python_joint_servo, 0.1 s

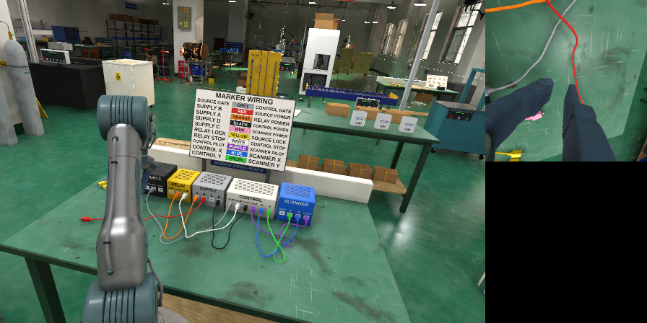R joints -14 33 86 11 72 -48, 561 182 905, -22 14 -97, -81 52 26, 21. Torso joints 44. Base. Camera -337 -197 1481, 91 -3 -41, 0 -100 8
arm.servo_j([-0.247, 0.570, 1.498, 0.199, 1.262, -0.832])
arm.gripper.move(0.021)
torso.move(0.044)
base.move(0.000, 0.000, 0.000)

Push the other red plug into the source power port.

arm.servo_j([-0.362, 0.610, 1.431, 0.171, 1.319, -0.978])
